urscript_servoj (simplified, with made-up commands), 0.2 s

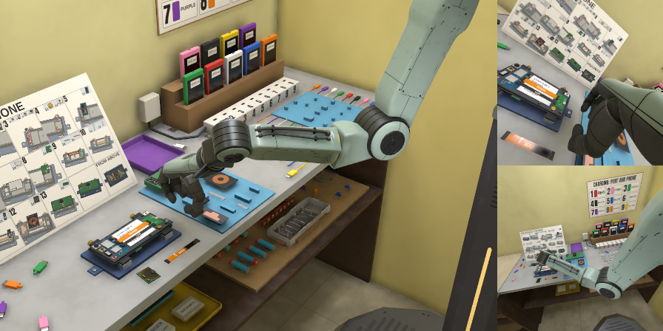R joints -55 14 90 -37 -84 62, 491 389 55, 7 -1 -100, 98 -16 7, 18, tips 22 30 128, 23 82 131, 8 53 90, -13 48 80. Torso joints 682. Camera -282 1248 874, 48 -70 -52, -82 -57 1
servoj([-0.9666, 0.2428, 1.5671, -0.6398, -1.4700, 1.0845])
rq_move(215)
set_thumb([0.022, 0.030, 0.128])
set_index([0.023, 0.082, 0.131])
set_middle([0.008, 0.053, 0.090])
set_ring([-0.013, 0.048, 0.080])
set_torso([0.682])

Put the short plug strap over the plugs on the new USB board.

servoj([-0.9458, 0.1263, 1.7248, -0.6246, -1.5055, 1.0352])
rq_move(214)
set_middle([0.008, 0.052, 0.089])
set_ring([-0.013, 0.049, 0.080])
